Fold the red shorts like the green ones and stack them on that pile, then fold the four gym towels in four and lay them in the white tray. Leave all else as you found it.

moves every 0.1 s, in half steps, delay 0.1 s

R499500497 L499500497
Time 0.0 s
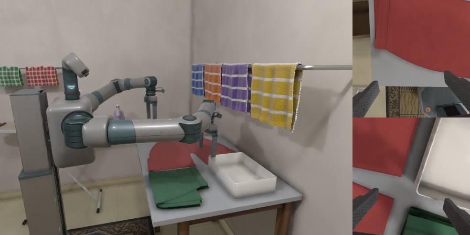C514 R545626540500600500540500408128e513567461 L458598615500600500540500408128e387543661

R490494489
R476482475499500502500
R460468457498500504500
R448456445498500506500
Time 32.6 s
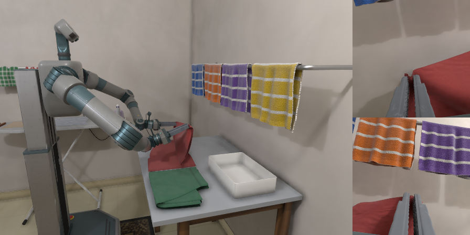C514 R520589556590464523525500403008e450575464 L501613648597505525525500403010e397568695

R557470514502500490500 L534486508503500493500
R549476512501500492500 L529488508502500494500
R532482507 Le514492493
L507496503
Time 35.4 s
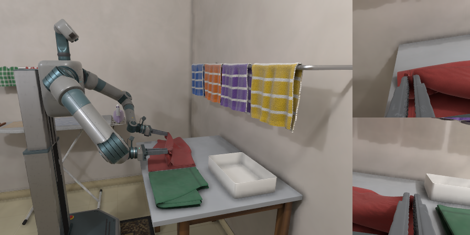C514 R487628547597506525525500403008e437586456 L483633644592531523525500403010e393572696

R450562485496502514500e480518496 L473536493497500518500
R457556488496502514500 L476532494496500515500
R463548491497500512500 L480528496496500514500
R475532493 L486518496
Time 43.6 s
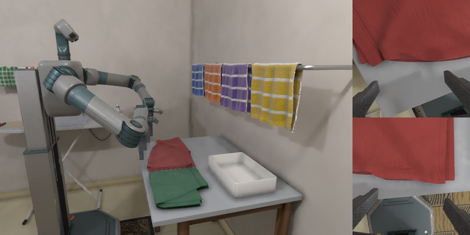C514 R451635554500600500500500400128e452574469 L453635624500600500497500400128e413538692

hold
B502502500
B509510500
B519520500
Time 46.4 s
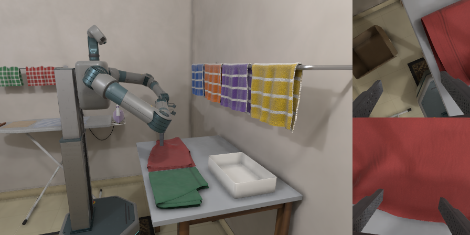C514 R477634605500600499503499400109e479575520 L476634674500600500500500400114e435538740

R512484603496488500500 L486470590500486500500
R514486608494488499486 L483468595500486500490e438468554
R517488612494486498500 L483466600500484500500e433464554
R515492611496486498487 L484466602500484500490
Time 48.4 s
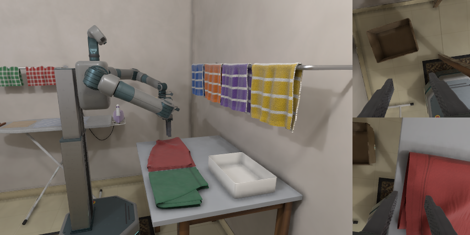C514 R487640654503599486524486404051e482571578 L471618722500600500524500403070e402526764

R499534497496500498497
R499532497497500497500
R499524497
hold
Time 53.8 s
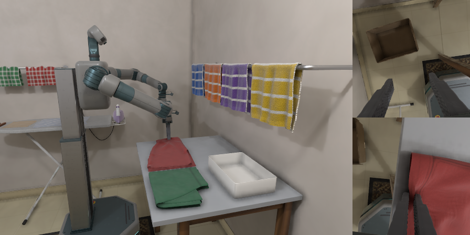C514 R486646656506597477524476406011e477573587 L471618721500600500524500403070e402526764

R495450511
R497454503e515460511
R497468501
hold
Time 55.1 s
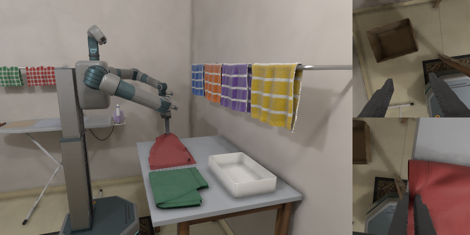C514 R484640664505598479524478405011e477567593 L471618721500600500524500403070e402526764

R489526536513500501500
R488522532511500500510
R494514519508500501504
R498508506504500500509
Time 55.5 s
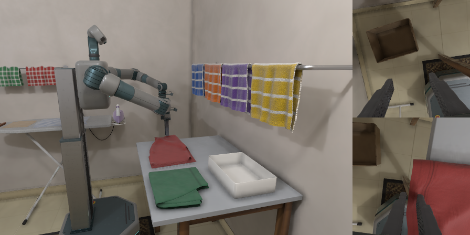C514 R482644671504599485524484404020e474570596 L471618721500600500524500403070e402526764

hold
R501502494502500501525
hold
R501502494
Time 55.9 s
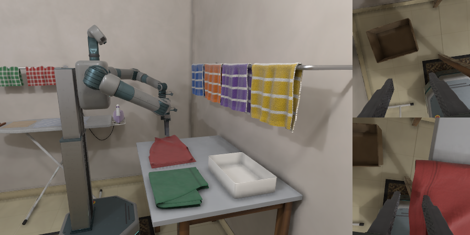C514 R482645671504599486524486404044e474571595 L471618721500600500524500403070e402526764

hold
hold
R497500497
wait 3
R499482493 L498506495494500499500
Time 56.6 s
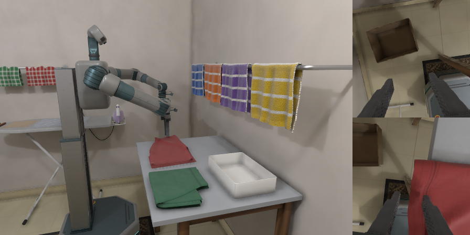C514 R482645670503599486524486404044e474571595 L471618721500600500524500403070e402526764

R499464487502500501500 L497510492486500496500
R501444478504500500500e529474473 L496514489479500493500
R498438473504500500500e534468467 L497516488475498492503
R497434466506500501500e534472460 L496518485471498492500
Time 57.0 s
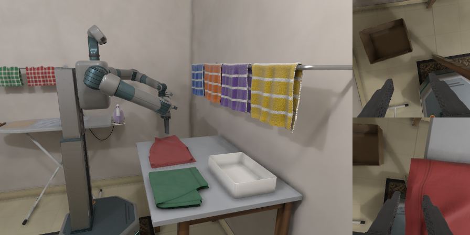C514 R483638668504599488524487404044e476569592 L470620720502600492524492403070e399527765

R496438463506500502503 L494520482469500491500
R497446457506500502500 L494522482467500490500
R495458450 L495524481465500491503
R494466443504500502500e530476445 L496526479463500491500e466524507
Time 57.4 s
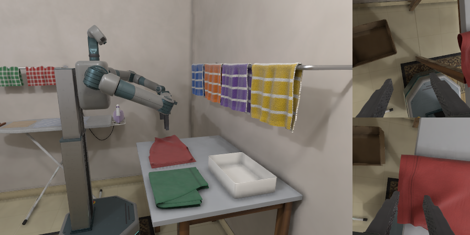C514 R482628662503600492525491403047e482566584 L470623718507596474524473407076e392531768

R494468439502500501504e534464441 L494528478461500490500e470526504
R492470431502500501500e532464435 L495528476460500487500
R488472425501500503503e526476430 L495528476460500487503
R487474418503500503500e524478423 L496528474459498489500
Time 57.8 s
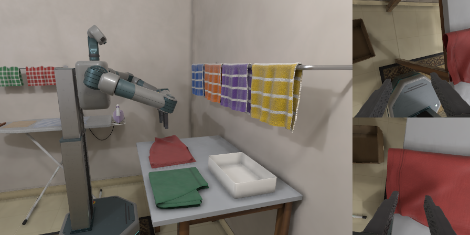C514 R481623654503600493525493403051e487562573 L469627715511589455522454414076e387536769

R487474414503500503503e528462419 L494530473457498488500
R485476409e526462415 L496530470457500488500
R484478406502500501503e518470412 L496530470458500486500
R482482401502500501500e510484406 L501530463458500486500
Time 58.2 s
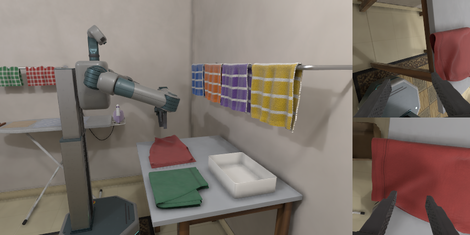C514 R479618638502600495525495403060e491557559 L468633710516572432518430431079e383544768

R481484396 L500532459457498488500
R480486394501500503500 L505532452457498488500
R479488393501500503505 L508530447460498487500e509594465
R479490393503500503500 L509530443462500488500e506600457
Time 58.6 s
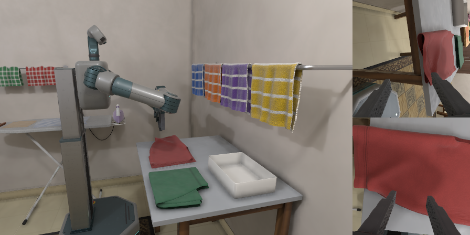C514 R476615623502600497525496403060e492555542 L469637704520554418514416448079e383556765

R476492394 L508530440464500489500e506604450
R478494395502500501500 L510530441465500491500e511600444
R478494399502500501504 L510530441467498490500e513596440
R481496403 L510528446469498491500e513590438
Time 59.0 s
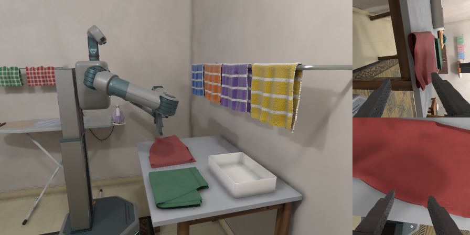C514 R472613605501600499525498403065e489554523 L470642695523533408508406468079e384573757

R480498409 L509526447471498492500e514584436
R480500415 L510522452475500493500e514576436
R481502427502500501500 L507520457478500495500e514566441
R486502451 L503514473486500496500e509544458
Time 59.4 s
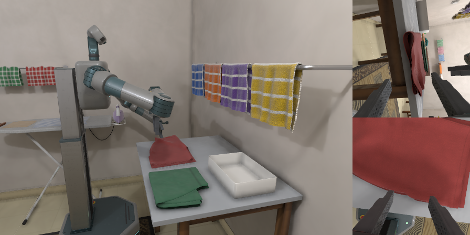C514 R468612588501600500525499403069e483552507 L472647685524513404504401487079e386588746

R494502473 Le504520480
L500504496
hold
hold
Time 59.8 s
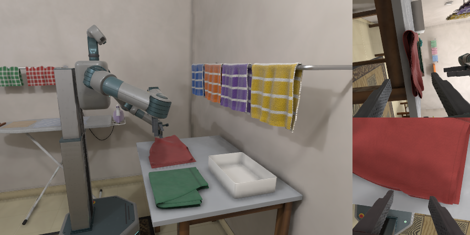C514 R467613583501600501525500403069e480551500 L473648683524509403502400492079e387594741

hold
L498500499
L499500497500500500495
L503502484
L506502466500500500491e496518483
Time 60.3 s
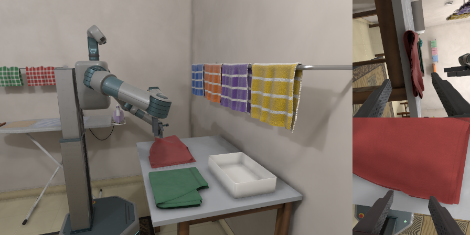C514 R467613583500600500525500403069e480551500 L473648683524509403503400491074e387594740

L510502446e491532470
L513502434500500500491e490540463
L517502429
L517504429501500498494
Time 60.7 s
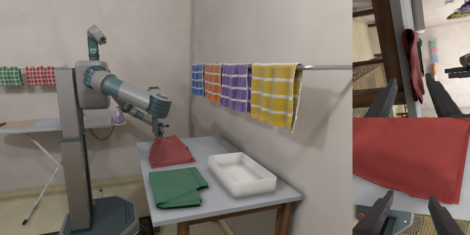C514 R467613583501600500525500403069e480551500 L474648675524509403503400492056e386598736

L515504435
L513504445
L507502464
hold
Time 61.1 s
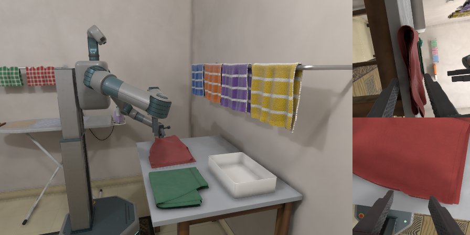C514 R467613583500600500525500403069e480551500 L477649664524509403502400491050e386602732

hold
L498500499500498500488
hold
hold
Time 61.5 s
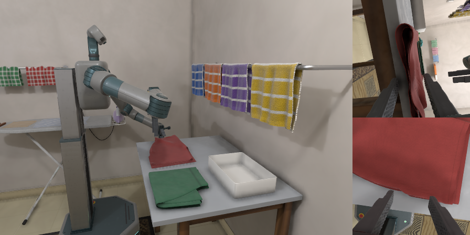C514 R467613583501600500525500403069e480551500 L477649662524509403502400491050e386603731

hold
L500502500500500500487
hold
L498502499500500500488
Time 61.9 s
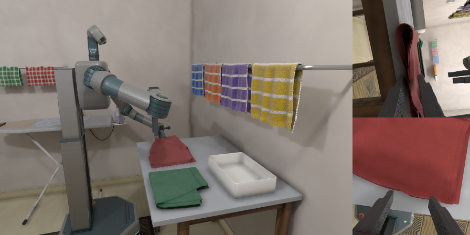C514 R467613583500600500525500403069e480551500 L478649662525509404502400491026e386603731

hold
L498500499500500500493
L498500499500500500493
hold
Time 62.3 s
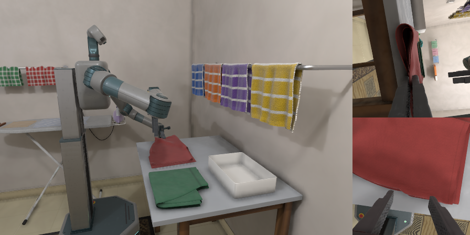C514 R467613583500600500525500403069e480551500 L478649662525509404502400491006e386603731

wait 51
R502502490501496498500 L499490497506502501500
R508502482502492496500 L500478496512502503500
R514500471502490494500 L502468496520500504500
R516500468502488494500 L501462494522500505500
